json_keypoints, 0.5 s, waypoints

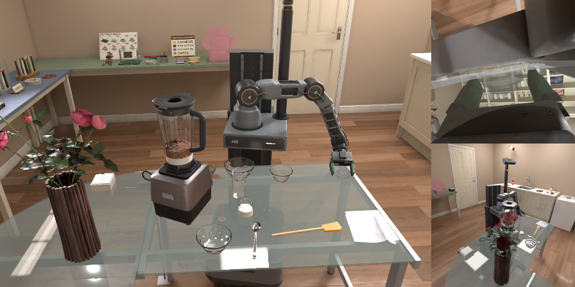R 108 481 22, 87 4 -49, -5 100 0, 84. Base. Camera 1635 140 927, -88 -17 -45, -18 98 -3
{"arm": {"points": [3.9, 476.0, 81.7, 110.7, 429.2, 22.5, 105.6, 532.9, 22.4]}, "base": [0.0, 0.0, 0.000]}

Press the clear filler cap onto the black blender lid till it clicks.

{"arm": {"points": [4.8, 476.6, 80.2, 110.8, 443.8, 21.1, 107.1, 518.6, 20.4]}}
